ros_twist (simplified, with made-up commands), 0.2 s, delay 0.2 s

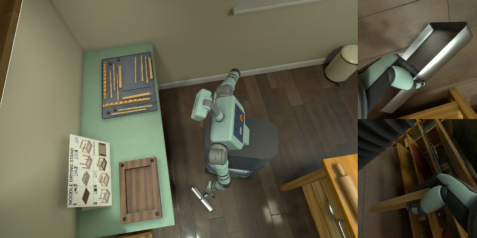R 308 -225 414, 26 6 -96, 47 86 18, 16, tips 12 21 104, 18 48 107, 3 52 105. L 226 450 170, 61 72 -34, 22 26 94, 0, tips 13 -34 104, 18 -43 106, 4 -44 105. Base. Camera 258 639 2300, 12 -40 -91, -99 -16 -6

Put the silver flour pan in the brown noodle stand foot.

right_twist: {linear: {x: 0.000, y: 0.000, z: 0.000}, angular: {x: 0.00, y: 0.00, z: 0.00}}
right_gripper: {position: 0.001}
right_thumb: {thumb_x: 0.000, thumb_y: 0.000, thumb_z: 0.000}
right_index: {index_x: 0.000, index_y: 0.000, index_z: 0.000}
right_middle: {middle_x: 0.000, middle_y: 0.000, middle_z: 0.000}
left_twist: {linear: {x: 0.002, y: 0.000, z: 0.013}, angular: {x: 0.00, y: 0.00, z: 0.00}}
left_gripper: {position: 0.000}
left_thumb: {thumb_x: 0.000, thumb_y: 0.000, thumb_z: 0.000}
left_index: {index_x: 0.000, index_y: 0.000, index_z: 0.000}
left_middle: {middle_x: 0.000, middle_y: 0.000, middle_z: 0.000}
cmd_vel: {linear: {x: 0.000, y: 0.000}, angular: {z: 0.00}}
